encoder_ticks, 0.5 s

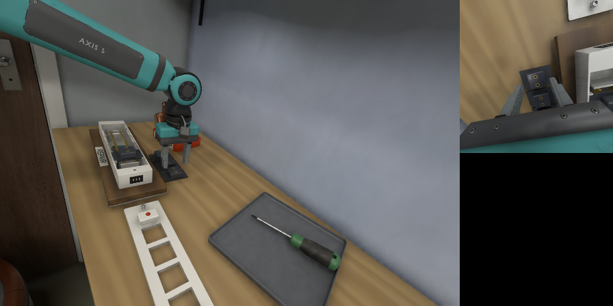R joints -9 7 103 0 70 -93, 705 104 52, 0 0 -100, -98 -20 0, 53. Camera 584 -435 389, 43 78 -45, 90 -39 19
1944,2129,3219,2046,2840,995,53

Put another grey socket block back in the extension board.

1943,2139,3247,2046,2804,995,53
